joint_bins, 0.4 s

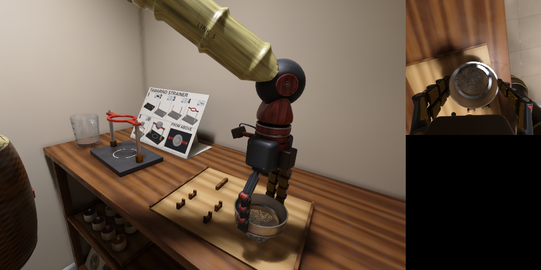R joints 57 51 18 54 0 57 43, 455 -644 84, -1 0 -100, -99 17 1, 112. Torso joints 293. Base. Camera 80 -757 384, 76 56 -32, 60 -80 3

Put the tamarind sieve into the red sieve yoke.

119 92 135 157 128 127 137 199 128 128 128 128
